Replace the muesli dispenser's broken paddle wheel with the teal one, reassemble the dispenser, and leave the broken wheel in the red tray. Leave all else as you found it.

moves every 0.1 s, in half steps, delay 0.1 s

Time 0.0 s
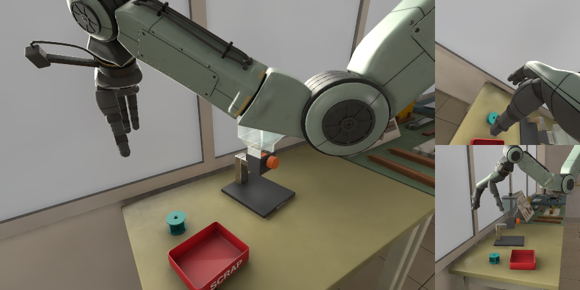C524 R445543365500600500458500591115t519487648i527625649m505626650r484626645e539522326

hold
B496500500
B485500500
B471500500
B460500500
B453500500
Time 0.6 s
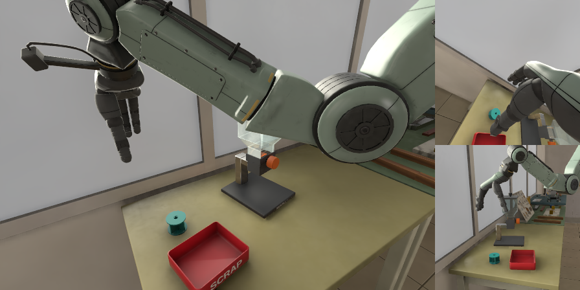C524 R448543358500600499458501591115t519487648i527625649m505626650r484626645e541522321

B452500500
B457500500
B467500500
B480500500
hold
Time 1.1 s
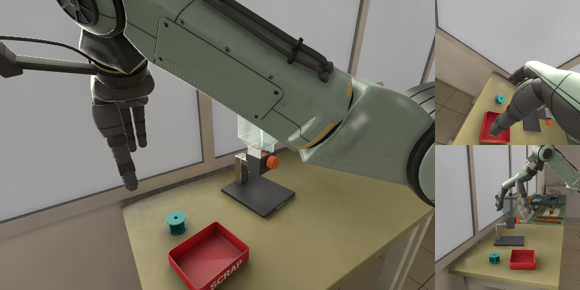C524 R458542335500600500458500591115t519487648i527625649m505626650r484626645e551522299

hold
B500500500
Rt500498500i500503499m500501500
Rt500489495i500513494m500508496r500504498
Rt500480489i500523486m500513491r500508495
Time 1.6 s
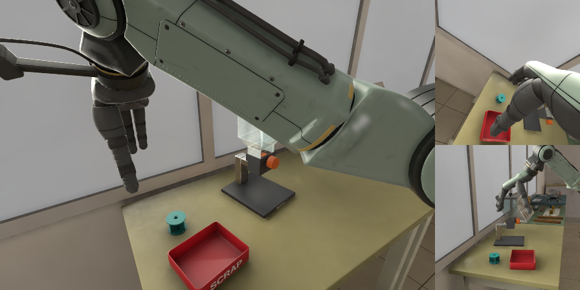C524 R458543336500600500458500591115t519486647i527627649m505626650r484626645e552522297

Rt501475482i500526479m500521484r500519487
Rt504480484i500518484m500520484r500526480
Rt501488489m500513489
Rt499495495i500504496m500509492r500510490
Ri500501497r500504496
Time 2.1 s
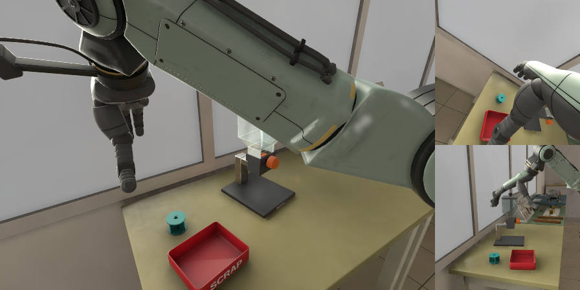C524 R458543336500600500458500591115t522457627i527654629m505652630r484654625e552522297

Rt498501500i500496503m500500501r500499501
R512498514t499505503i500492507m500494506r500495505
R528496532500498500500t500507507i500489510m500490509r500491508
R550494554502494502500t500510509i500489509m500489509r500489509
R569492577502490502500t500512509i500489509m500489509r500489509
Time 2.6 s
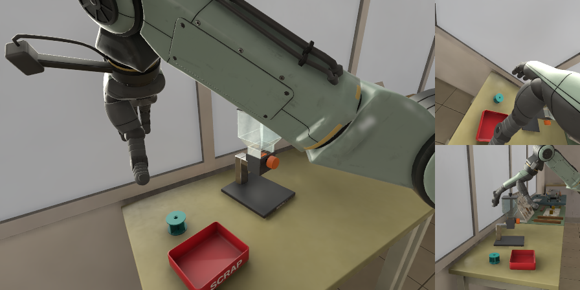C524 R463542340500600500457500590115t520462631i527646635m505647635r484649629e554523298

R579490587502488502500t500512508i500495504m500490508r500489509
R579488591504488502500i500494504m500495504r500496504
R579490591504486502500t500505503m500497502r500496503
R581492591504484502500t500503502
R581490591506482504500t500497499i500498501m500497501
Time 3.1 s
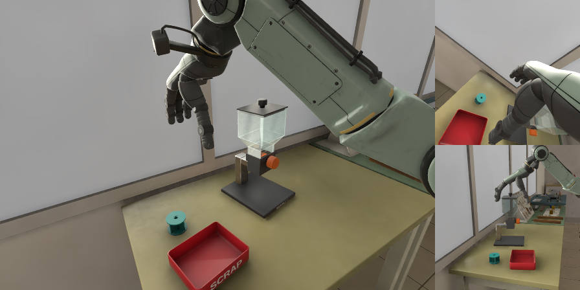C524 R484539365497600503446496584115t520476641i527636643m505637644r484638639e569531308

R581490591506482504500t500492495i500499500m500499500
R581490591504484504500t500497498i500501500
R581490591504484502500t500504502i500501500
R579490591506484502500t500511505i500496502m500498501
R579490591504486502500t500500499i500499500m500501500
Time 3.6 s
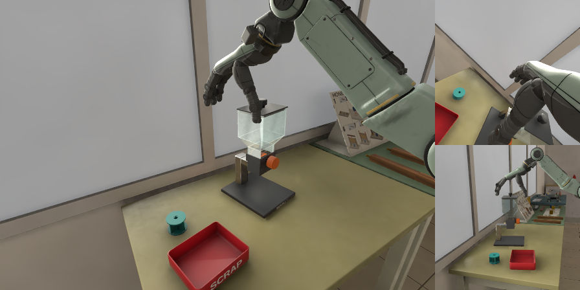C524 R507537390493599507432490573115t519475641i527635643m505635644r484636639e583534318

R579490589504488502500t500501500m500501500
R577490587504490502500
R563492571502492502500t500501501
R544494548
R522498526
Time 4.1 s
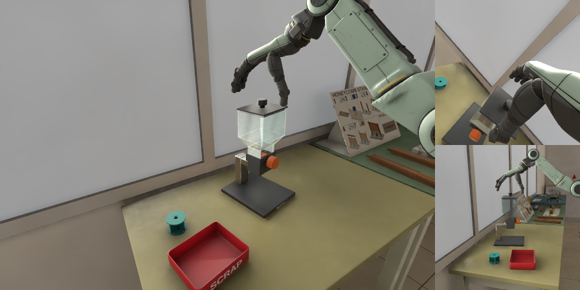C524 R527534413489599508425486565115t519478642i527635643m505636644r484636639e591532330

R506498508502500500500
hold
hold
R500510500496500494500
R498522500490500488500
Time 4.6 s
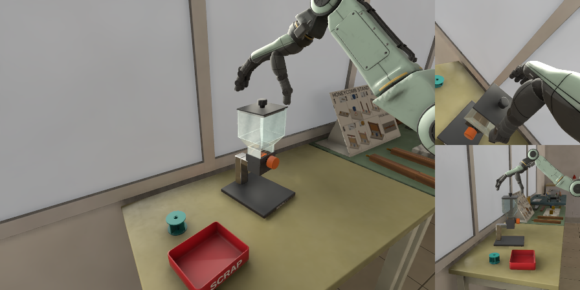C524 R529534415490599509425487565115t520477642i527635643m505636644r484636639e593531332

R496528500488500486500
R496532498488500486500
R498532498
R500532498498500498500
R502530500
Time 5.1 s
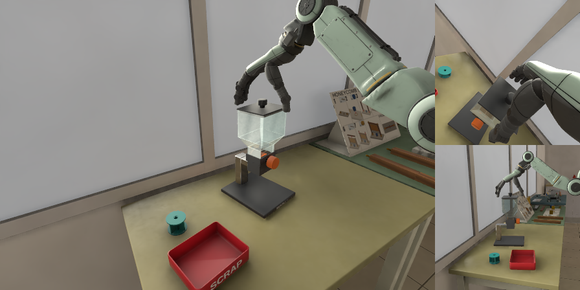C524 R528543414500600500424500565115t520477642i527635643m505636644r484636640e590529334

R500524502
R500514500
R500506500
R500500500
hold
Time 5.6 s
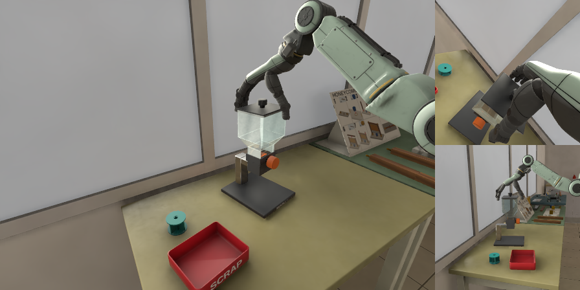C524 R528547414500600500424500565115t520477642i527635643m505636644r484636640e591531332

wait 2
Rt498508503i500491503m500492502r500490503
Rt499518506i501490503m499490502r498490503
Rt499507503i502490503r496490503
Rt501513504i504496502m497496503r495490502
Rt502519505i503496502m498496503r496490502
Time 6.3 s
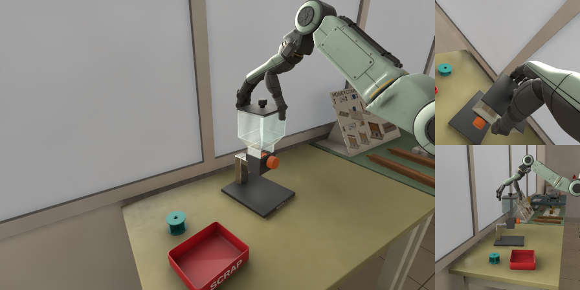C524 R528547414500600500424500565115t518489647i529624647m504626646r481625643e591531332

Rt501519504i502496502m498496503r498491502
Rt502519503i500496502m500496503r499493502
Rt502519502i500496502m500495503r500493502
Rt502519502i500496502m500494502r501493502
Rt501519501i500493502m500493501r501492501
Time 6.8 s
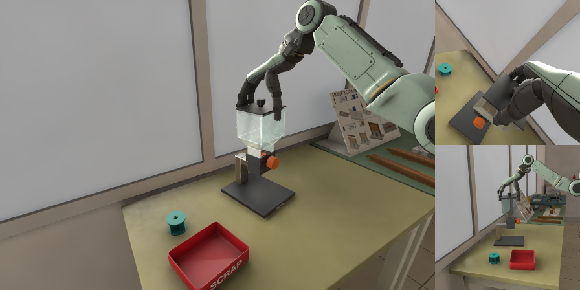C524 R529547414500600500424500565099t520505651i531626648m502620651r478614646e591530332

Rt501519501m500492501
hold
R498502500
R498488500
R498472500
R498458502
